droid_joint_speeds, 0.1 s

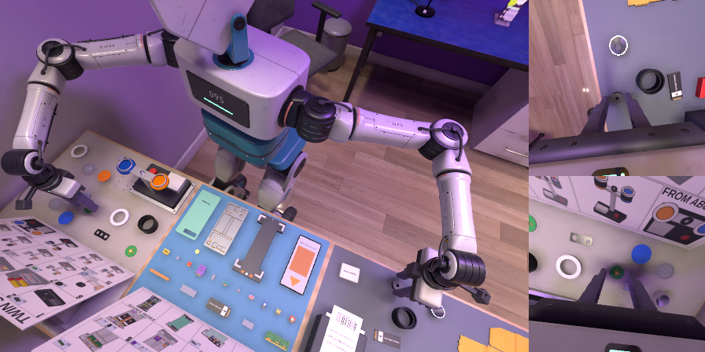R joints 97 40 -111 76 -80 76 16, 550 -276 27, 0 0 -100, 31 -95 0, 51. L joints 93 119 -98 95 -92 85 -104, 182 659 30, 0 0 -100, 98 18 0, 40. Torso joints 304. Base. Camera 495 387 826, -41 -27 -87, -58 81 2

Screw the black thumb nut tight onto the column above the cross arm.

[0.00, 0.00, 0.00, 0.00, 0.00, 0.00, 0.00, 0.60, -0.02, -0.01, -0.12, -0.01, 0.00, -0.14, 0.01, 0.68, 0.000, 0.000, 0.000, 0.00]
